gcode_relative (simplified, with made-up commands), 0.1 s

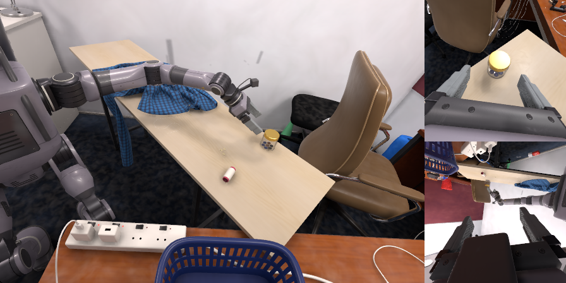R 390 -52 1024, 7 93 -35, -95 -4 -31, 94. L 470 750 866, 59 51 -62, 64 -77 -2, 94. Camera 779 156 1333, -48 55 -68, 67 73 12

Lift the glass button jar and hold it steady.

T2 G91 G1 X5.4 Y1.8 Z-9.4 A1.1 B-1.7 C-0.5 S94.0
